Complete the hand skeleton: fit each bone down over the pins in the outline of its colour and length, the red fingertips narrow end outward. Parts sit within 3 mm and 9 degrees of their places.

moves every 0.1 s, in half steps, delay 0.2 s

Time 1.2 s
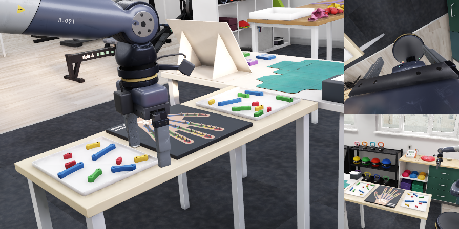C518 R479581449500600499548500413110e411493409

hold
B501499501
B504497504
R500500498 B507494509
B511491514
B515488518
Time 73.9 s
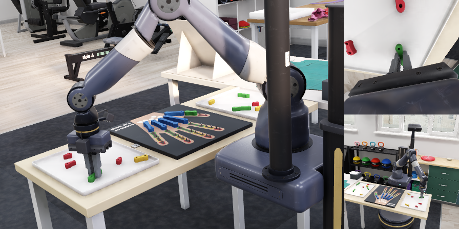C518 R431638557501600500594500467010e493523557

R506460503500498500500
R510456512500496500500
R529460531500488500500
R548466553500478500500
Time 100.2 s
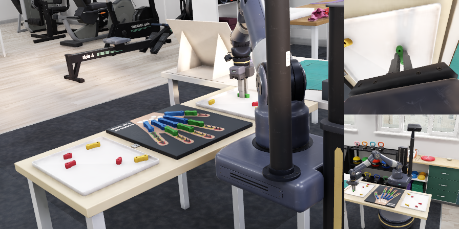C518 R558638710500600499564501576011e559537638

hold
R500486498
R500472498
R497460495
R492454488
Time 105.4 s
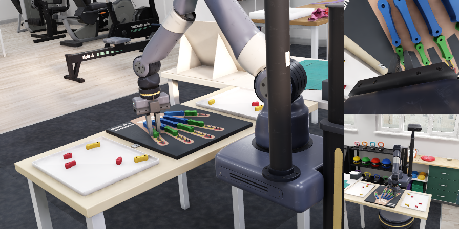C518 R472636622500600500595500532017e515512591

hold
hold
R502488500
R502478500
R506470501500502500500
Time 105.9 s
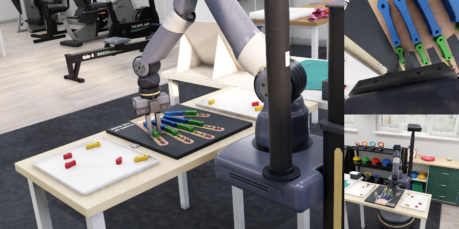C518 R472635622500600500595500532017e515512591

R515466507500504500507
R541466519500514500500
R567474534500526500500
R588484543500534500500
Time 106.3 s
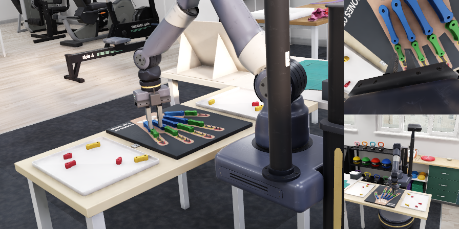C518 R476629624500600500596500527024e521508589

R599494549500538500500
R601498549500538500500
R603500552500538500500
R603500552500538498500
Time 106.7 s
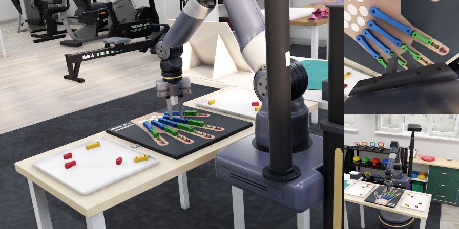C518 R496627633500600500600500500024e532504593

R601500549500538498500
R603498552502538498500
R603498552502538498500
R601500549500538500500
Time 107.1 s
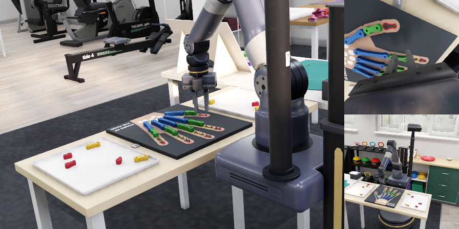C518 R518627644500600500596500471024e542503597

R601500549500540500500
R603500552500540498500
R603500552500538498500
R601506551500538498500
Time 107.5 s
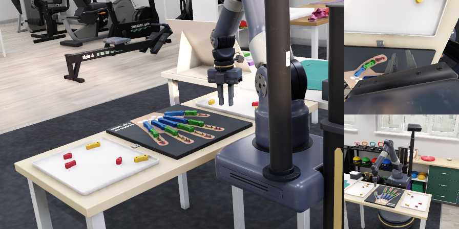C518 R540627654500600499583500444024e552504602

R599512549500538498500
R584520541500532498500
R566524531500524498500
R537522518502514500500
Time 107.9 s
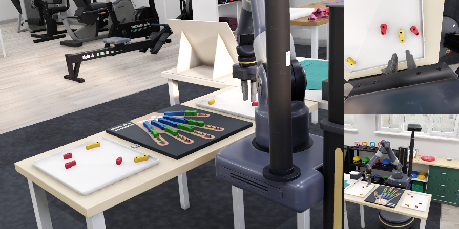C518 R561629664500600499565499424024e561507609

R513516508
hold
hold
hold
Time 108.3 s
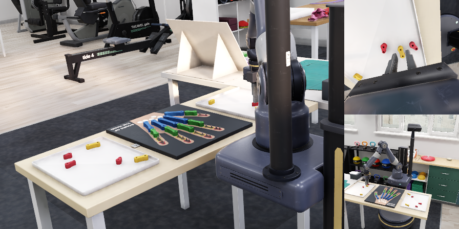C518 R566633667500600500560500420024e563510613

R500500498
hold
R498500498
hold
R498500498
hold
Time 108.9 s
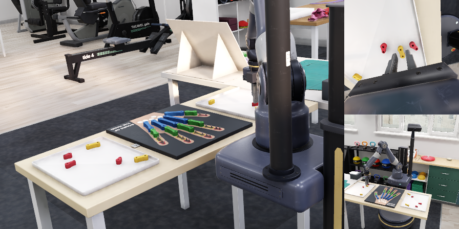C518 R566633667500600500560500420024e563510613

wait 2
R500510500
R500522498
R500526498
R500522500
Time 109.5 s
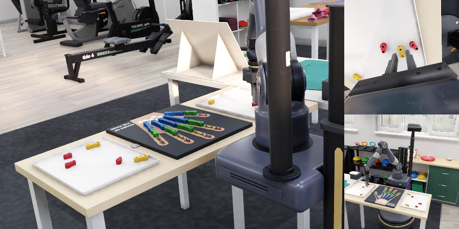C518 R565635666500600500560500420024e563511614

hold
R500502500
R500498500500500500476
R500500498
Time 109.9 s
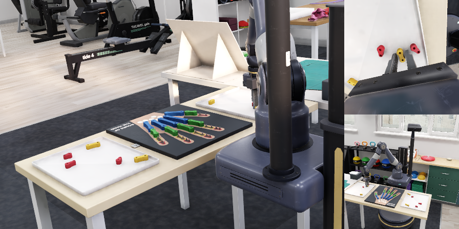C518 R565639666500600500560500420024e563512616

hold
hold
hold
hold
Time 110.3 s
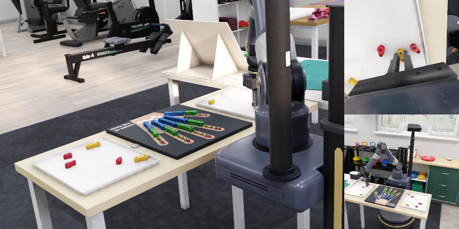C518 R565639666500600500560500420014e563512616

R500486500
R500474500
R497462495500496500500
R489456490500488500500
R470456475500468500500
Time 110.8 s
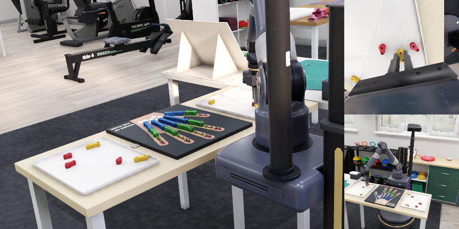C518 R565634666500600500561500421014e563510613

R447466455500444500500
R431482440500428500500
R422494434500418500500
R420500434500414500500
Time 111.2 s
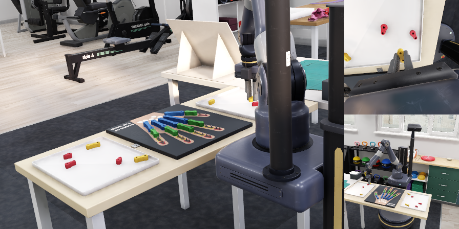C518 R555627658500600500586500449014e558504604

R418500432498412500500
R420500432498414500500
R420500432500416502500
R420504432500414502500
